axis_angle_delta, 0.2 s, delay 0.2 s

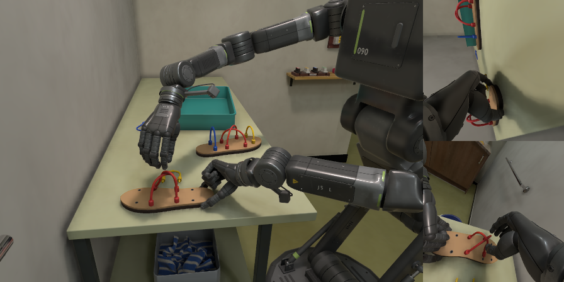R 610 -36 120, 12 9 -99, 49 86 13, 27, tips 15 26 125, 21 68 125, 4 68 125, -13 68 122, -27 71 109. L 521 -12 12, 76 -13 -64, 17 99 0, 38, tips 15 -12 125, 15 -85 126, 7 -45 62, -10 -43 56, -22 -41 51. Base. Camera 687 567 454, -28 -86 -42, -95 30 1

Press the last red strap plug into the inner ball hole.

right position: 1.9 -2.4 0.1; rotation: -0.27 -0.27 -0.92 18.1; gripper: 2.7; thumb: 0.0 0.0 0.0; index: 0.0 0.0 0.0; middle: 0.0 0.0 0.0; ring: 0.0 0.0 0.0; little: 0.0 0.0 0.0
left position: 0.0 0.0 0.0; rotation: -0.84 0.29 0.47 0.1; gripper: 2.3; thumb: 0.2 -1.9 -0.2; index: 0.1 2.1 -0.2; middle: 0.0 0.0 0.0; ring: 0.0 0.0 0.0; little: 0.1 0.0 0.0
base: 0.0 0.0 0.0
